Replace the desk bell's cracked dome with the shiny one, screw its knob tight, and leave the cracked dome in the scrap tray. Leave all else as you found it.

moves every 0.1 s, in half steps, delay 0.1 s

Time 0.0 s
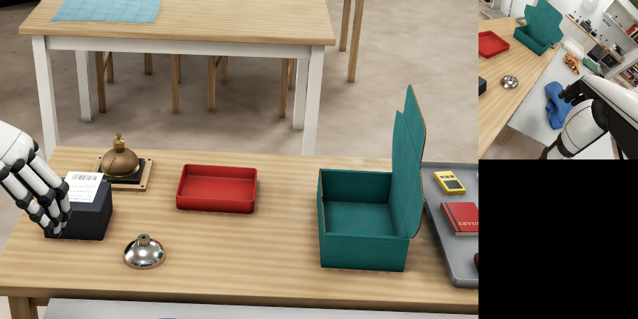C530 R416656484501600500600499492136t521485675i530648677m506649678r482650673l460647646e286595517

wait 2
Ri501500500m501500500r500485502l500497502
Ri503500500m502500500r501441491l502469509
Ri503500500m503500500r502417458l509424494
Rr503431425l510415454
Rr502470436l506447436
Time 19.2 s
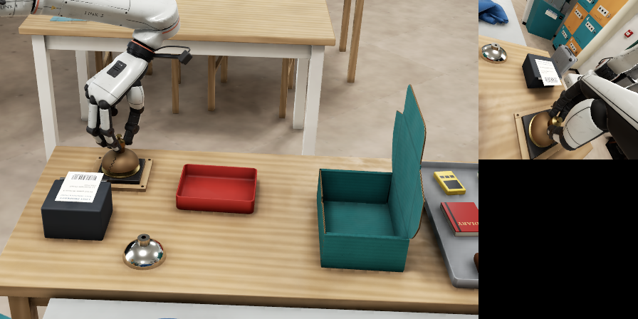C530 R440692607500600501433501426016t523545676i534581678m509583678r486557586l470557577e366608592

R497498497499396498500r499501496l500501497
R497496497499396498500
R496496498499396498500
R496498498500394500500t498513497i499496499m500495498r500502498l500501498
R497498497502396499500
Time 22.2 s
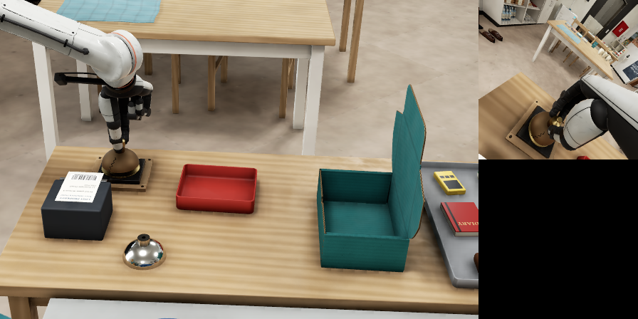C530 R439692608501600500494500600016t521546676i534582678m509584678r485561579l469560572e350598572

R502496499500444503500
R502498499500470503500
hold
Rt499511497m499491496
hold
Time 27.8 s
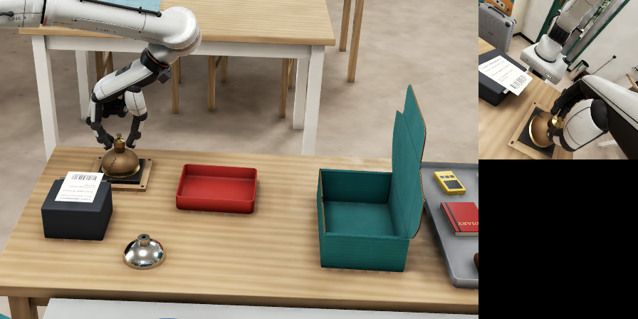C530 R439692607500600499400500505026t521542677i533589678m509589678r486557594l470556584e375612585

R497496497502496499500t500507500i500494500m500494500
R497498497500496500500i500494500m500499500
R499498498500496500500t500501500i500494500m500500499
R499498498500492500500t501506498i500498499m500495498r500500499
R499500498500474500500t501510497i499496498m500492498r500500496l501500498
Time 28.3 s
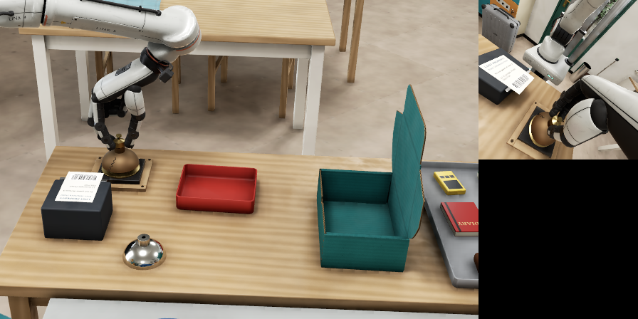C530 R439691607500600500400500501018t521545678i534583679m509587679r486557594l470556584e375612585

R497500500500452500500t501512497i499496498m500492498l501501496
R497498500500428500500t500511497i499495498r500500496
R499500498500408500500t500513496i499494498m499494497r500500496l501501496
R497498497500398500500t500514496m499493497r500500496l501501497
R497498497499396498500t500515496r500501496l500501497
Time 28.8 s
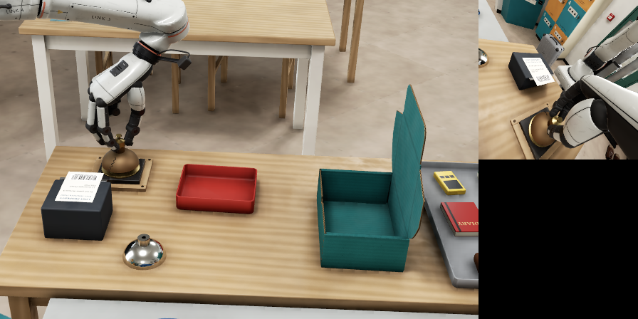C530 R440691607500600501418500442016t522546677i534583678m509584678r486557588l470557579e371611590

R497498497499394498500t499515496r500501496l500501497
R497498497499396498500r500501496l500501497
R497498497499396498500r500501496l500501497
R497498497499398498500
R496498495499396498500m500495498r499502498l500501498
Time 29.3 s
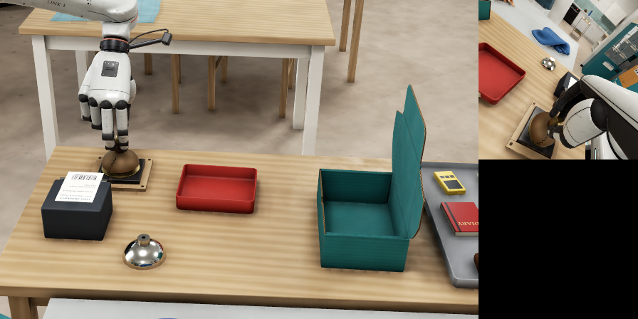C530 R440691608499600500504500400016t522545677i534582678m508583678r486558582l469559574e352601589

R496498495502396499500
R496500495502400499500
R496500495503400497500t498515495r500502499
R498500494503408497500
R498500494503418497500
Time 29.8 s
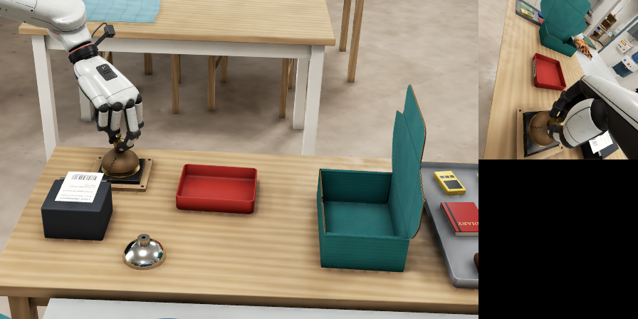C530 R440691608499600500579501439016t523546677i534582678m509583678r486560580l469560573e328594574

R496500495503428497500
R498498494503440497500
R498498494503448497500
R498500494503454497500t497514496i498494498
R499498493503460500500
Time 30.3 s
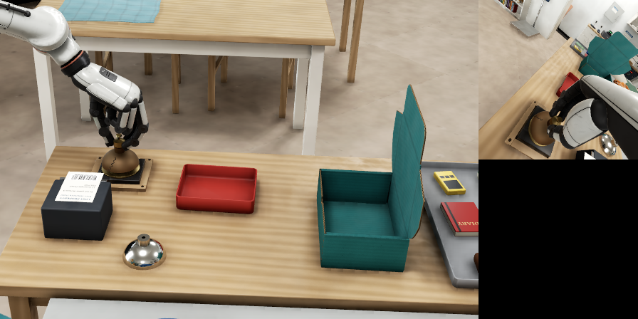C530 R439691608500600499600500504016t523546677i534583678m509584678r486561580l469560573e315594568

R501498494503464500500
R501500494503464500500
R501500494503466500500
R501498494503466500500t496514496
R501498494503464500500
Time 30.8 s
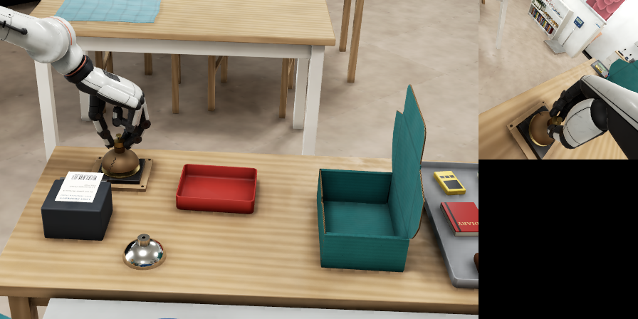C530 R439691608500600499594501535016t523546677i534583678m509584678r486561580l469560573e315594569

R501498494503460500500
R501498494503456500500
R502498496503452500500
R502498496503446500500
R502498496503438500500
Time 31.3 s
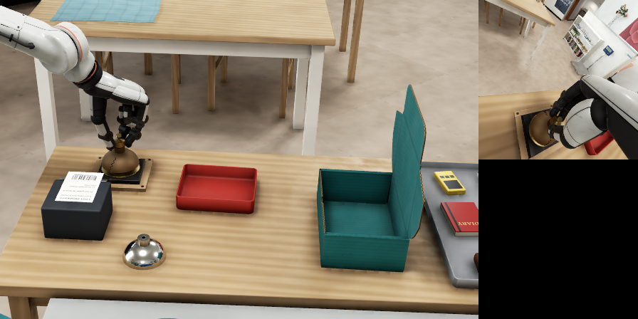C530 R439691608500600499569500572016t522547677i534583678m509585678r486561580l469560573e322594571

R502498496503430500500
R502496496501424502500
R503498497503416503500
R503498497503412503500
R503496497503410503500
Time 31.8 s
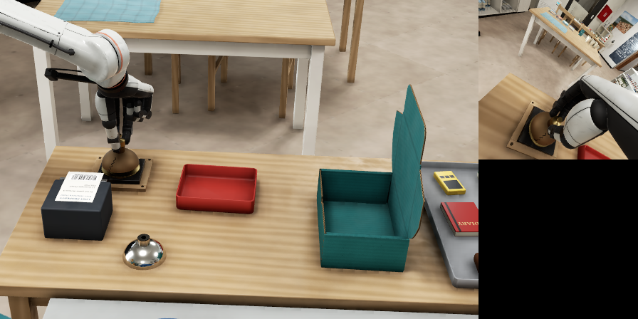C530 R439691607501600500504500600016t521547677i534583678m509585678r486561580l469560573e341596571

R503498497500418503500
R502498499500432503500
R502498499500454503500
hold
R501498502500496503500
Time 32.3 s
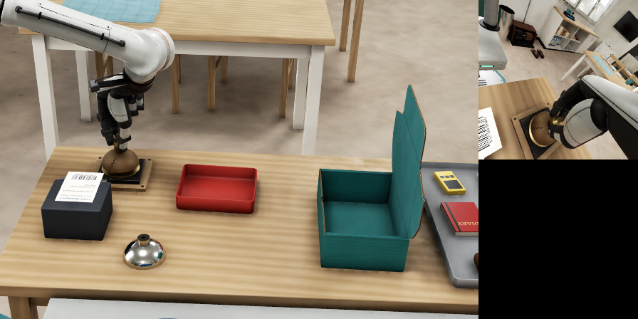C530 R439691607501600500445500584016t521547677i534583678m509585679r486561580l469560573e361603574

hold
hold
R499498498500500500500
hold
hold
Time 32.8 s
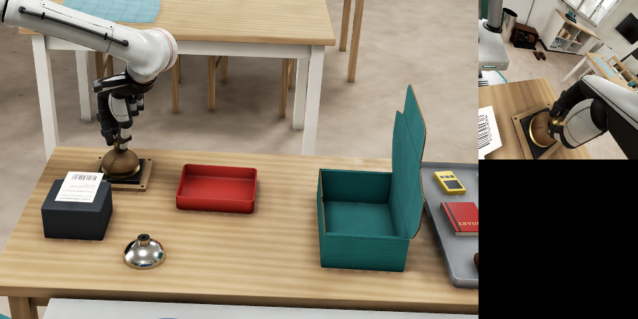C530 R439691607500600500445500583016t521547677i534583678m509585679r486561580l469560573e362603574

hold
R499498498
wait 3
R500498500500502500500t498509497i499495498m500495498
R500498500500504500500t499503499i500499499m500498499
R500496500500504500500t500499500i500501500m500501500
R500496500500508500500t500499500i500502500m500501500
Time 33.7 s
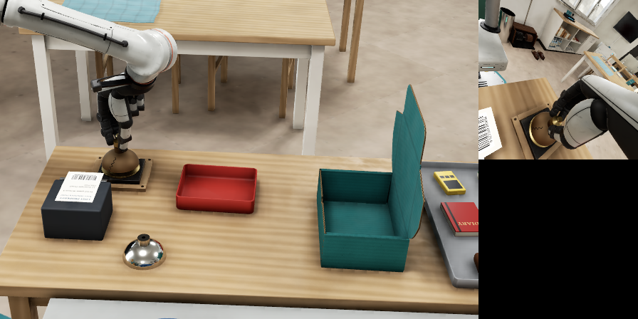C530 R439691607500600500447499584017t520546677i534583678m509586679r486561580l469560573e362603574

R500498500500526500500t500498500i500502500m500502500
R499498498499548498500t500498500i500502500m500503500
R496498498499570498500t500494500i499507500m500506500r500499502l500499502
R496498498499586498500t501496500i499508500r501497505l500497504
R496498498500590497500r501495506l500497508
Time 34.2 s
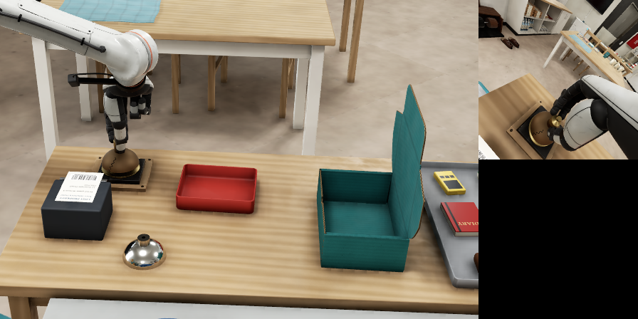C530 R439692607499600499486501599028t520541677i534590678m509591679r486560581l469559574e354600572

R496496498500588497500i500502500m500501499r500498508l501499505
R497496500500584497500i500499500r499499506l501500504
R497498500499578496500r499501505l501500502
R497498497499568496500r500500503l500500502
R497498500499560496500r500500503l500500502
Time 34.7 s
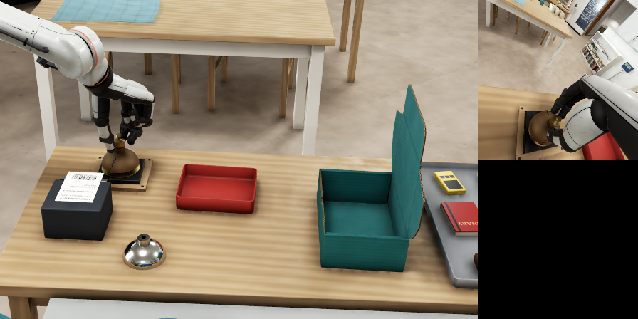C530 R439691607498600500560501580032t521540677i533593678m509593678r486557591l469557581e329594571

R497498500499552496500l500500502
R497498500499546498500
R499498498499544498500l501499501
R499500498499540498500l501499501
R497500500499536498500
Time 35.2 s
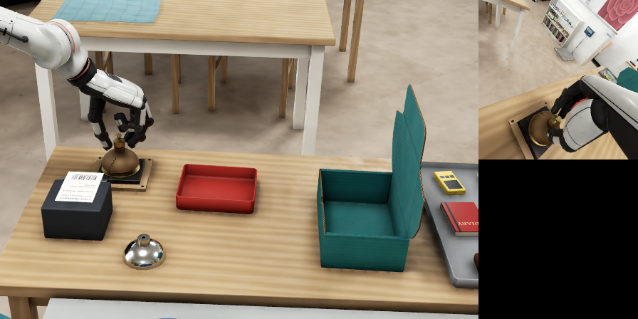C530 R439691607499600501590500544032t521540677i533593678m509593678r486557593l469556584e317594570

R499500498497536500500
R500498500497536500500
R499500498497536500500
R499500498497538500500
R499500498497542500500
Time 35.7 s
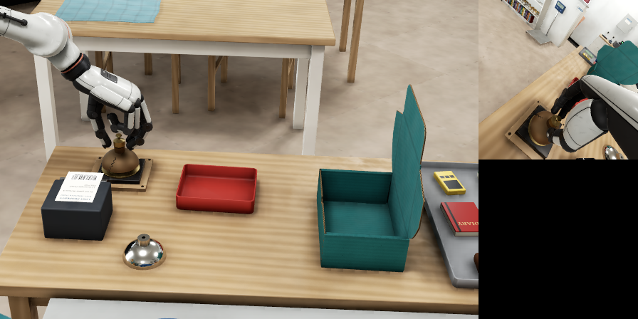C530 R439691607499600501599500511032t521540677i533593678m509593678r486557594l470556584e314594568

R499500498497548500500
R500500497497556500500
R502498499497568500500
R500500500497580500500
R500500500496590501500
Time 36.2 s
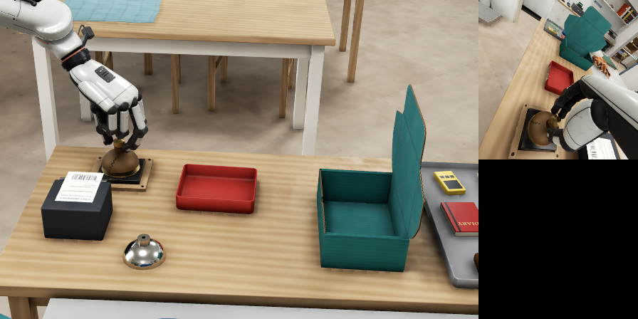C530 R439691607500600501590500457032t521540677i533593678m509593678r486557594l470556584e319594569

R500500497496596501500
R499500498497600503500
R499502498497602503500
R499502498498604504500
R497502500498606504500
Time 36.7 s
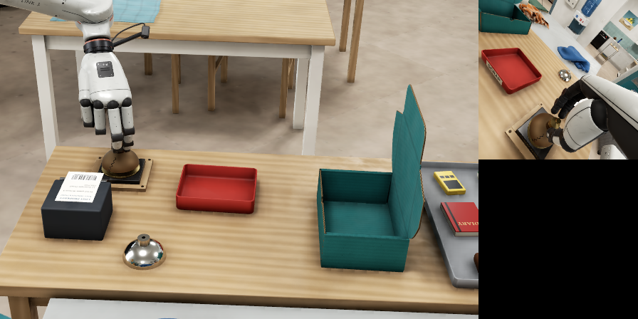C530 R440691607502600500520500402032t521540677i533593678m509593678r486557594l470556584e341597583

R497502500498606504500
R497504500500604503500
R499502498503606503500
R499502498503604503500
R497502500503604503500
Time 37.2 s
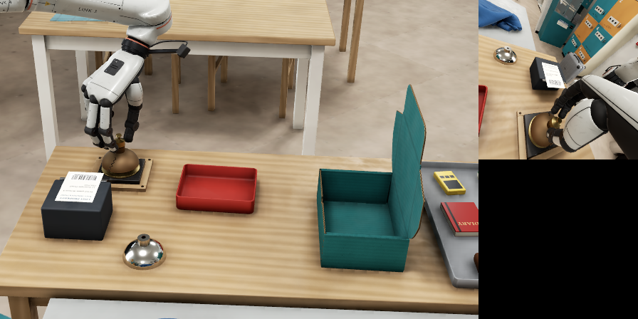C530 R440691607501600499428500431032t521540677i533593678m509593678r486557594l470556584e365608592

R497500500501602502500
R497498500501588502500
R497498500504568502500
R497498500504542502500
R497498497503518500500
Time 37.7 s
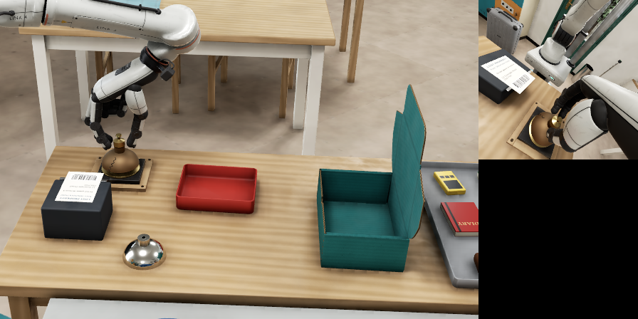C530 R439691607500600499400500503032t521540677i533593678m509593678r486557594l470556584e375612586

R499498498
hold
hold
hold
R496498498500498500500t500504500i500497500m500497500
R497498497500496500500t500505500i500495500m500496500
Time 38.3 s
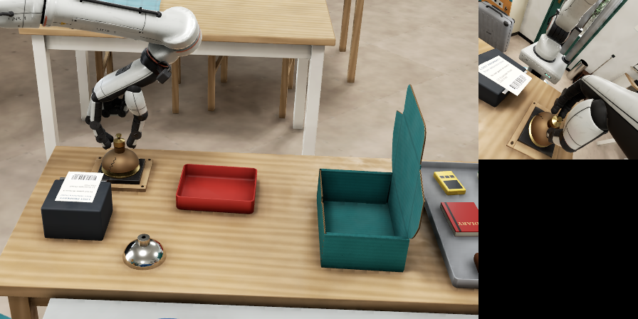C530 R439691607500600500400500507032t521540677i533593678m509593678r486557594l470556584e375612585

R497498497502496499500t500505500i500495500m500496500
R499498498502496499500t500505500i500495500m500495500
R499498498500496500500t500499500i500495500m500496500
R499498498500496500500t500499500i500495500m500495500
R497498497500496500500i500494500m500501500
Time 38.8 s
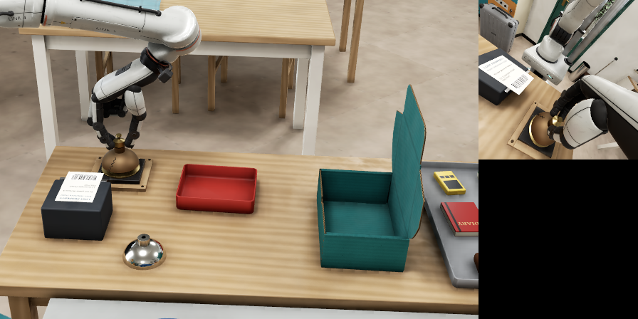C530 R439691607500600500400500503020t521544677i533585678m509587678r486557594l470556584e375612585

R497498497500492500500t500505499i500498499m500499499
R499498498500476500500t501510498i499497498m500497498r500500497l500500498
R497498500500454500500t501510497i499497498m500495498r500500496l501501496
R497498500500426500500t500509498r500500496
R497498500500406500500t499510497i499495498r500500496l501501496
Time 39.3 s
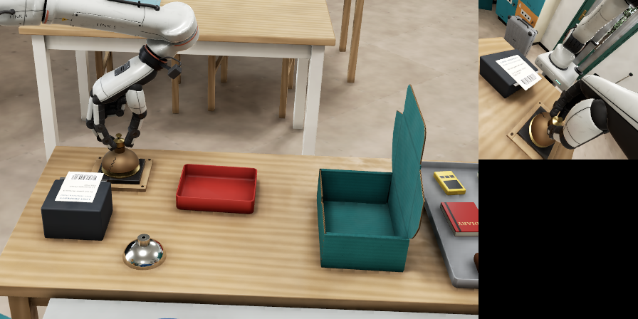C530 R440691607500600500403500476017t522546676i533583678m509586677r486557590l470556581e374612587

R497498500500398500500t499511497m500496498r500500496l501501497
R496498498499394498500t499512496m500495498r500501496l500501497
R496498498499396498500t499512497r500501496l500501497
R496498498499396498500m500496499r500501496l500501497
R497498497499396498500r499501496l500501497
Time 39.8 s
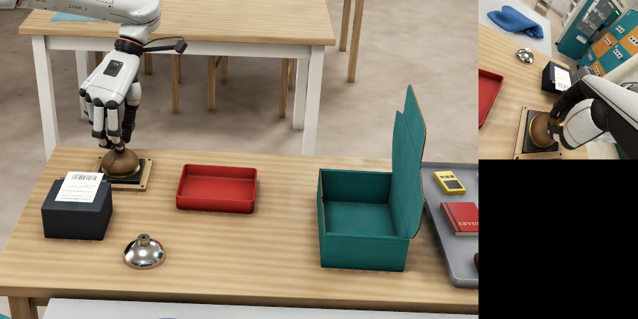C530 R440691607500600501465501406016t522545677i533582677m509584677r486558584l470558576e361605591

R497498497500396500500
R495498497500396500500m500497499r499502498l500501498
R495498497500396497500
R496498495500400497500
R496498495502402499500t498513496r500502498
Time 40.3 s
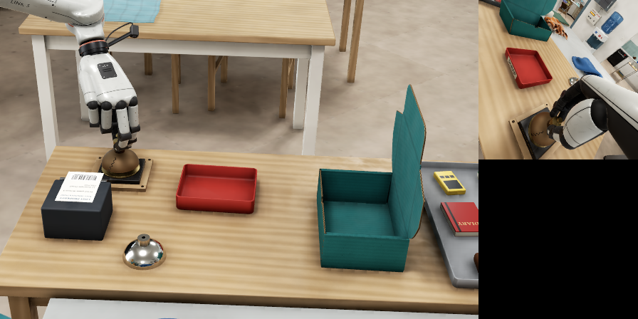C530 R440691608499600500558500419016t523545677i533582677m509584677r485560581l469560573e337596580

R495500494503408497500
R495500494503418497500
R496500495503428497500
R496500495503438497500t496512497
R498498494503448497500
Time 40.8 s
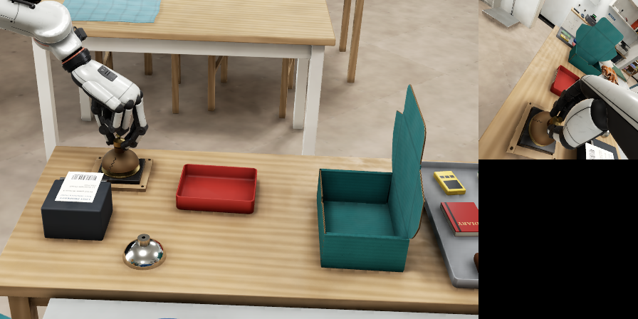C530 R439691608499600499598501479016t523546676i533583677m509585677r486561579l469560572e318594569

R499500493502456499500
R499500493503460500500
R499500493503462500500
R501500494503464500500
R501500494503466500500
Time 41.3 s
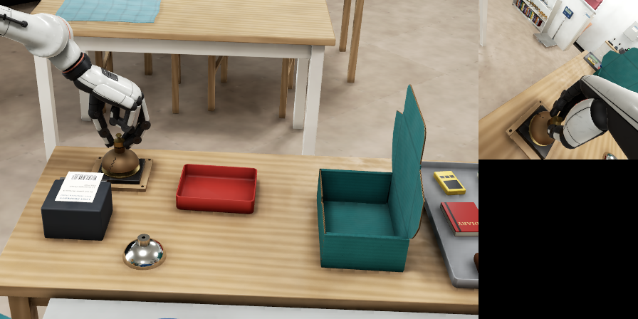C530 R439691608500600499597501522016t522547677i533583677m509585678r486561579l469560572e314594568

R501498494503466500500
R501498494502464499500
R501498494502460499500
R501498494503456500500
R502498496503450500500t496511497i500495499m500494498
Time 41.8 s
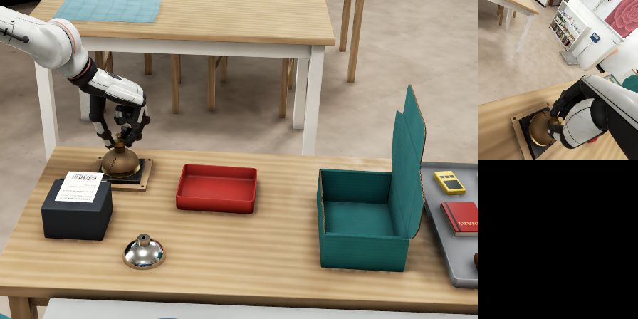C530 R439691608500600499582501558016t522547676i533583677m509586678r486561579l469560572e318594570

R502498496503446500500
R502498496503438500500
R502498496504430502500
R502498496503424503500
R502498496501418502500
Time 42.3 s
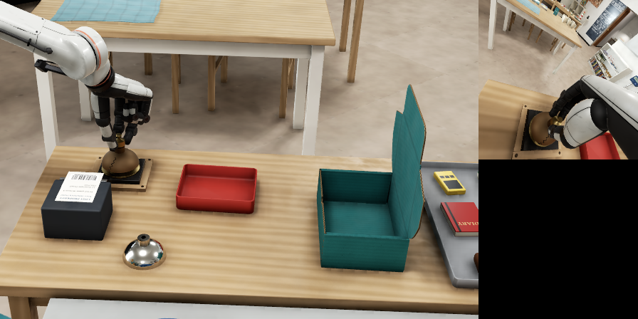C530 R439691608501600500535500593016t521547677i534582678m509586678r486561579l469560572e331594571

R503498497501414502500
R503498497503408503500
R503498497501414504500
R502498499501432504500
R500498500500456503500t499511497i499496499m499493497
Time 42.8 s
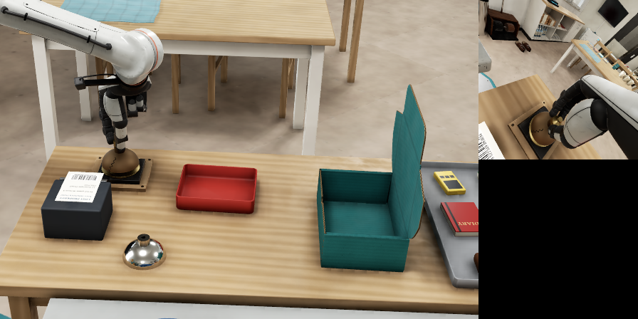C530 R439691607501600500458500591016t521547677i534583678m509586678r486561579l469560572e356600572

R500498500500480503500
hold
hold
Rt499508497i499497499m500495498
R500498500500504500500t500503499i500499499m500498499
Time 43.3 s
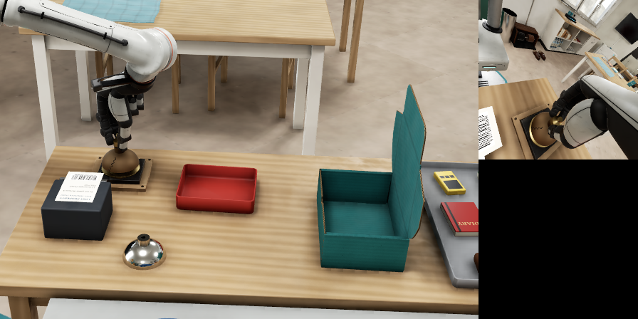C530 R439691607500600500445500583016t521547677i534582678m508586678r486561579l469560572e362603574

R500498500500506500500t500499500i500501500m500501500
R500498500500508500500t500499500i500501500
R500498500500526500500t499498500i500502500m500502500
R498498501500548500500t500498500i500502500m500503500
R497496500500570500500t500495500i500507500m500506500r500499502l500499502
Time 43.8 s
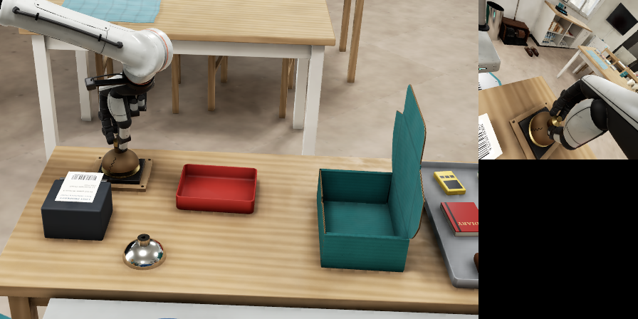C530 R439691607499600500458500591021t521544677i535585678m508588678r486561579l469560572e360602573

R497496500499586498500i499508500m500504500l500500504
R496496498500592497500i499506500r500497508l500498505
R497496497500590497500r500498505l501497508
R497496497500582497500r500496506
R497498500499576496500r500498505l501498504
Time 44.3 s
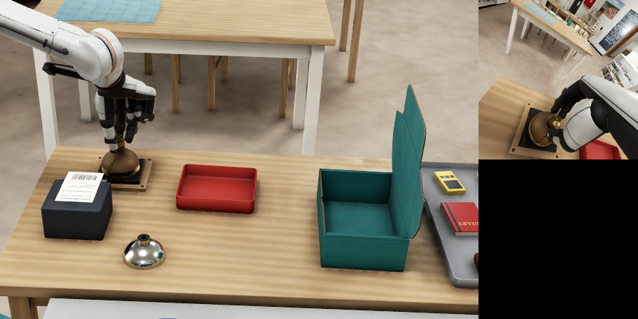C530 R439691607498600500528501596031t521540677i534593678m508592678r486558586l469557579e338595571

R497498500499568496500l501500502
R497498500499562496500t500501500r500500503l501500502
R499498498497554497500r500501502l501500502
R499498498499548498500r500501502
R497498500499544498500r500501502
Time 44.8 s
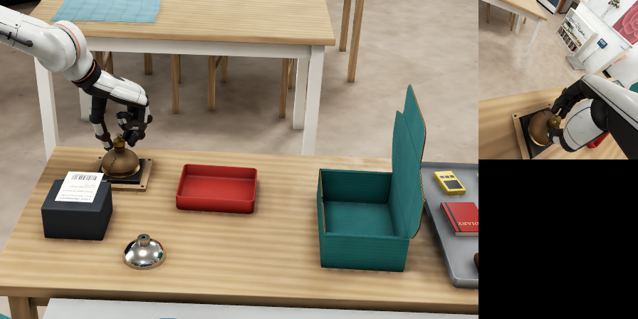C530 R439691607499600500582501558031t521540677i534593678m508592678r486556592l470556584e320594571

R497498500499540498500
R499498498497536497500
R499500498499536498500
R500498500499536498500
R500498500497536500500
